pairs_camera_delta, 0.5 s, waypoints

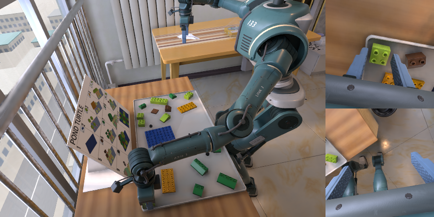R 132 -416 1174, 8 76 64, 19 -64 74, 110. L -45 307 687, 8 77 63, -12 -62 77, 43. Base. Camera 700, -8 -76 -64

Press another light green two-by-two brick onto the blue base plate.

R: position x=+0 y=+0 z=+0 | L: position x=+0 y=+0 z=+0 rotation rx=-0.2 ry=-0.7 rz=-0.1 grip=-43 | base forward=+0 left=+0 turn_left=+0.0
